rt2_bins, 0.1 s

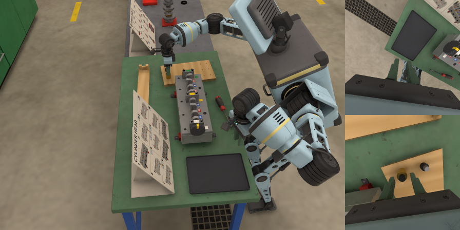R 588 -379 72, 0 -1 -100, 1 -100 1, 42. L 347 366 297, 0 0 -100, 31 -95 0, 21. Base. Camera 618 1098 1229, -2 -69 -72, -100 7 -4

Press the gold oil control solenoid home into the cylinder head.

0 128 128 121 128 128 128 159 128 128 128 128 128 128 207 128 128 128
